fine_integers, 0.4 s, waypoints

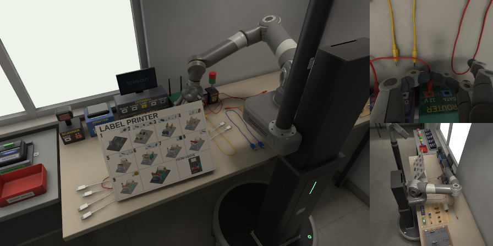R 462 268 30, 0 14 -99, -4 99 14, 0, tips 0 -14 158, 30 95 176, 0 6 161, -30 95 176. Base. Camera -501 703 816, 72 -30 -63, -40 -91 -2
46161,26801,2974,612,-31317,-2260,0,0,-1385,15817,3034,9456,17615,0,626,16060,-3034,9504,17644,0,0,0

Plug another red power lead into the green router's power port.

46983,26832,2791,611,-31317,-2257,0,0,-800,15426,3034,9441,17674,0,-185,15559,-3034,9463,17662,16,0,1
